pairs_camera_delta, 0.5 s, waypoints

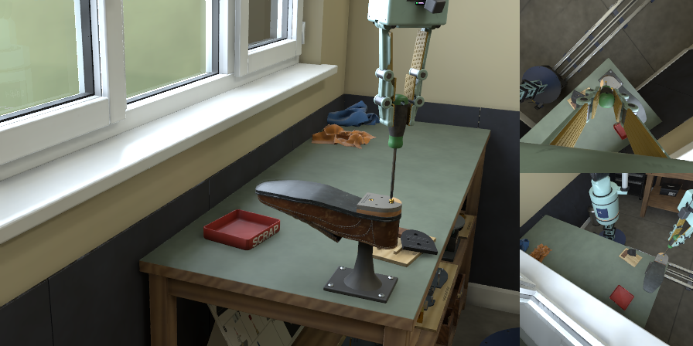R 258 -114 1279, -3 95 31, -95 7 -30, 31. Base. Camera 1429, 2 -95 -31

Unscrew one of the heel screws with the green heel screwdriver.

position x=+0 y=+6 z=+2 rotation rx=+0.0 ry=+0.4 rz=+0.1 grip=-30 | base forward=+0 left=+0 turn_left=+0.0
